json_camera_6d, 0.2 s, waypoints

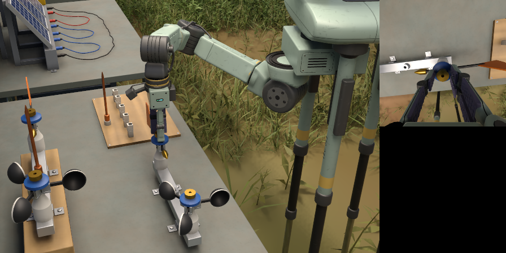R -85 14 1363, 1 86 51, -18 -50 85, 34. Base. Camera 859, -1 -86 -51
{"arm": {"position": [-0.085, 0.014, 1.363], "rotation": [-0.984, 0.100, -0.150, -0.181, -0.497, 0.849], "gripper": 0.034}, "base": [0.000, 0.000, 0.000]}

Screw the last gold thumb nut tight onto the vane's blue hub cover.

{"arm": {"position": [-0.085, 0.014, 1.363], "rotation": [-0.750, 0.343, -0.565, -0.661, -0.375, 0.649], "gripper": 0.034}, "base": [0.000, 0.000, 0.000]}
